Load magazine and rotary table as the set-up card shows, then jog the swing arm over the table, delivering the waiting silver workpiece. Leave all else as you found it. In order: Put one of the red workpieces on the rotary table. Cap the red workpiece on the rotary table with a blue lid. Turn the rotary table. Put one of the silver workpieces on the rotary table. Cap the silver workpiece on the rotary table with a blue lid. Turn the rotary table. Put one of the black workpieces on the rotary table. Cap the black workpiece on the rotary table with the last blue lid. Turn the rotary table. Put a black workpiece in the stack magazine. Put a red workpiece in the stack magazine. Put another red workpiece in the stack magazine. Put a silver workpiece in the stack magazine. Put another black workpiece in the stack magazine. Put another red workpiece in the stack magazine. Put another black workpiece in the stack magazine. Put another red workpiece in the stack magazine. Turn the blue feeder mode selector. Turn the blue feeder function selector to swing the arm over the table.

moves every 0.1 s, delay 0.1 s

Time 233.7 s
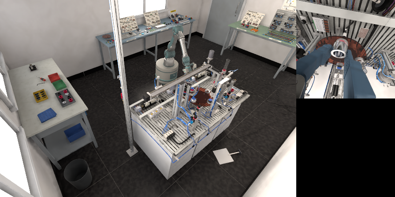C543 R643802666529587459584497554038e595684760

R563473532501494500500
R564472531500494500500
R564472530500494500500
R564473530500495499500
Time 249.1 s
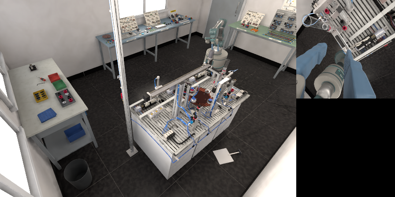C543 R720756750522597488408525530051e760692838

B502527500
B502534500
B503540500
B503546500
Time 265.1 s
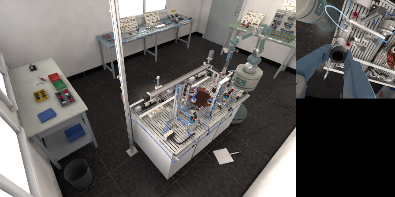C543 R759770720499600495427496432038e849680744

R501501501
hold
hold
hold
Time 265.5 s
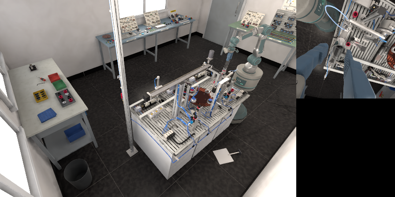C543 R759770720499600495427496432048e849680744

hold
R501500501
R500492500500500500496
R497484501500500499503
R487483508497499496500
R475490516493498493500
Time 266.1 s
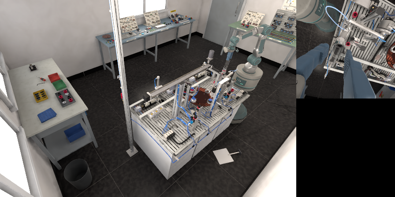C543 R757765721500600495427497432044e846680744

R465505519490496489500
R462519517489495486500
R466536507488496486500
R473548496488496486500
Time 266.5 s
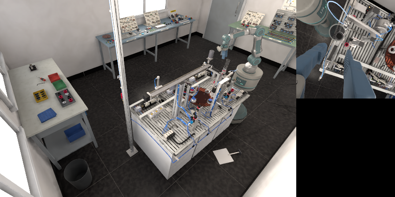C543 R742770728519596481430499428051e819688746

R479553491489496487500
R481554490489496488500
R485555491490496490500
R489556492492497491500
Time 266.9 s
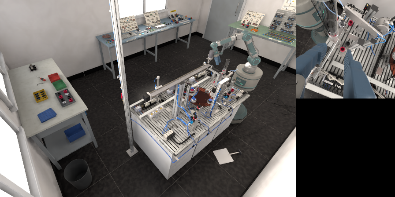C543 R732794724539586467435501424051e793706747

R495555492493498492500
R499555494494498494500
R501553494495499496500
R503551494497499497500
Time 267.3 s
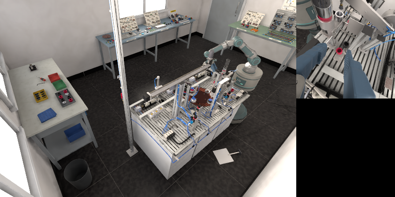C543 R729819721550577461438500421051e779723747

R505545495498500498500
R507538495499500499500
R507529497
R506521497500500501500
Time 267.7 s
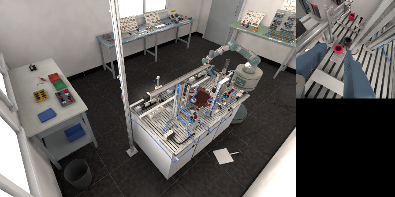C543 R731838719554574459439501421051e773732747

R504511498
hold
hold
hold
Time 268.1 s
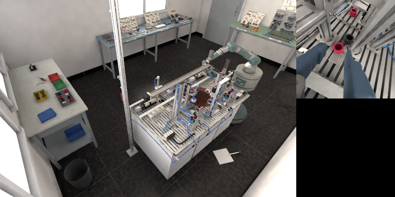C543 R732842718553574459439500421051e772733746

R508506496
R515514491
R517517489
R515515490
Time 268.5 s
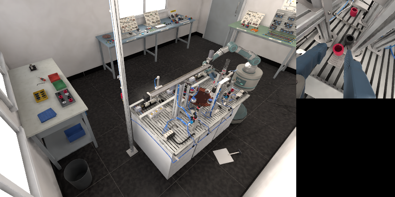C543 R736847716553574459439500421051e772733745

R512513492
R510511494
R508508496
R507505497
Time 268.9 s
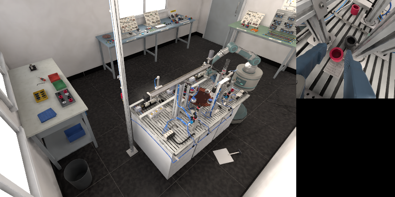C543 R741853713553574459439500421051e772734743

R506503497
R505503498
hold
hold
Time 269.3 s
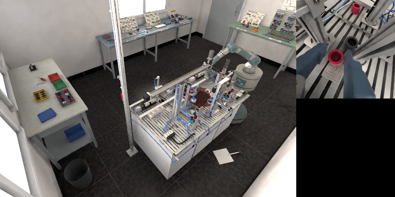C543 R743855712553574459439500421051e772735742

R501499500500500500478
hold
hold
R502498500
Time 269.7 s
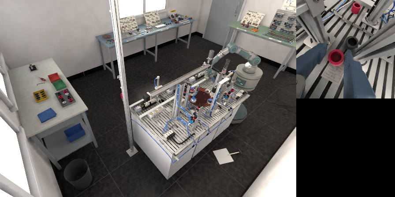C543 R742855712553574459439500421038e771735742

hold
hold
hold
R495488504
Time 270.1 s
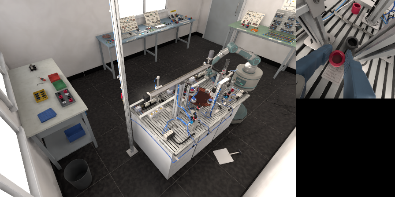C543 R743855712553574459439500421037e772735743

R489476509
R484464515
R484456518500501500500
R490443516
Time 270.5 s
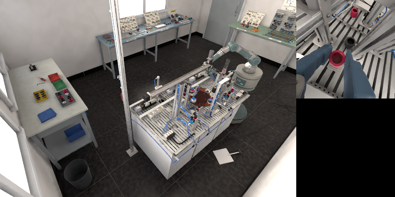C543 R736841718552575459438500421037e774729746

R499434512500502500500
R505429509500502500500
R506429509500502499500
R506430509500502499500
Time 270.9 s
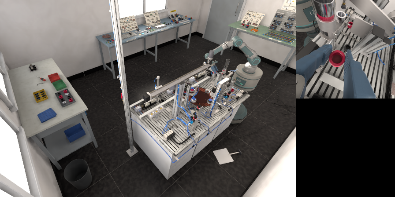C543 R736811722550575457435500424037e786713749

R508430508500502499500
R511429505500502499500
R513430503500503500500
R518432499500503500500
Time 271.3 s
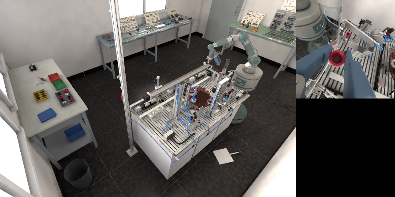C543 R739781725548576456432500426037e799701750

R525434494499503499500
R536444484499504499500
R544457476500504499500
R547473471500503499500
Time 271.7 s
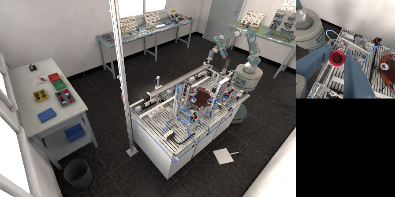C543 R754757719545575453428500431037e818689748

R543488472499502499500
R532497478499502499500
R521500485
R511500492
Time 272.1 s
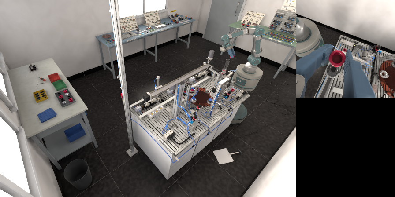C543 R768754710545575451426500433037e831683746

hold
hold
hold
hold
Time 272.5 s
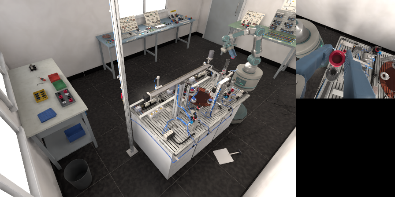C543 R768754709545575451426500433037e832683746

R502499499
hold
R502499499
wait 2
R495506508
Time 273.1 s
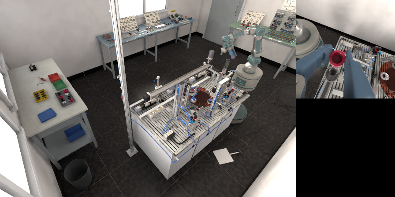C543 R768755709545575451426500433037e832683746

R489512516500500499500
R486516519
R488517517500500499500
R494515511
